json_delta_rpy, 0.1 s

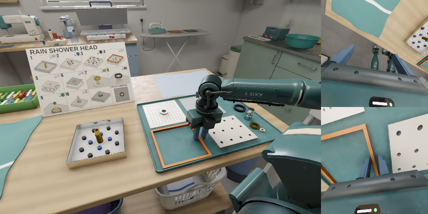R 344 -396 20, 0 0 -100, -31 -95 0, 22. L 481 244 253, 0 0 -100, 0 -100 0, 110. Base. Head -35 36. Camera 101 -50 442, 67 -46 -59, -57 -82 0

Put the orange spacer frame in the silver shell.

{"right": {"grip": 0.00}}
